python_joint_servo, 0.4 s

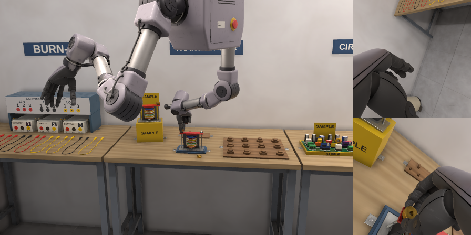R joints -6 1 78 -36 -59 78, 397 -364 119, 0 1 -100, 47 -88 -1, 16, tips 15 31 124, 22 62 125, 5 62 126, -12 42 56, -28 39 51. L joints -10 34 139 14 -100 15, 361 395 415, -16 28 -95, -99 -2 16, 96, tips 15 12 123, 26 -105 124, 5 -106 125, -16 -106 122, -40 -102 103. Torso joints 781. Base. Camera -731 1126 686, 59 -76 -26, -79 -61 -2
right.servo_j([-0.098, 0.021, 1.362, -0.632, -1.025, 1.356])
right.gripper.move(0.016)
right.move_thumb(0.015, 0.031, 0.124)
right.move_index(0.022, 0.062, 0.125)
right.move_middle(0.005, 0.062, 0.126)
right.move_ring(-0.012, 0.042, 0.056)
right.move_little(-0.028, 0.039, 0.051)
left.servo_j([-0.170, 0.601, 2.427, 0.242, -1.753, 0.255])
left.gripper.move(0.096)
left.move_thumb(0.015, 0.012, 0.123)
left.move_index(0.026, -0.105, 0.124)
left.move_middle(0.005, -0.106, 0.125)
left.move_ring(-0.016, -0.106, 0.122)
left.move_little(-0.040, -0.102, 0.103)
torso.move(0.781)
base.move(0.000, 0.000, 0.000)

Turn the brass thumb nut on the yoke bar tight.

right.servo_j([0.172, -0.021, 1.060, -0.610, -1.528, 2.088])
right.gripper.move(0.001)
right.move_thumb(0.017, 0.047, 0.119)
right.move_index(0.021, 0.055, 0.123)
right.move_middle(0.005, 0.052, 0.122)
right.move_ring(-0.011, 0.042, 0.056)
right.move_little(-0.027, 0.039, 0.052)
left.servo_j([-0.169, 0.600, 2.427, 0.243, -1.754, 0.255])
